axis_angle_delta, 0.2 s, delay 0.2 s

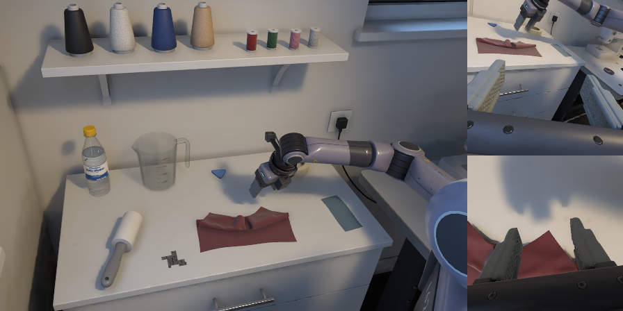R 568 -357 74, 38 -22 -90, -49 -87 0, 60. L 380 122 158, 19 -98 -7, -97 -20 13, 94. Camera 247 466 772, 38 -74 -56, -87 -49 5

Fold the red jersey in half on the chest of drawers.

right position: 0.0 0.1 -1.1; rotation: -0.82 0.50 0.27 0.1; gripper: 2.0
left position: 0.0 0.0 0.0
